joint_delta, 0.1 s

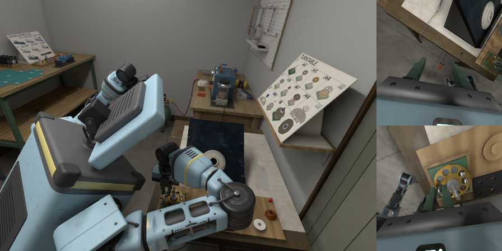R joints 138 31 -93 130 100 -86 58, 368 -89 73, 0 0 -100, 65 -76 0, 15. L joints 122 52 -38 115 93 -115 35, 484 272 280, 38 -19 -91, -42 -91 1, 65. Torso joints 262. Base. Camera 26 -569 756, 58 64 -51, 77 -63 8

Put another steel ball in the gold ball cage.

R495501496503492503501498 B500500500
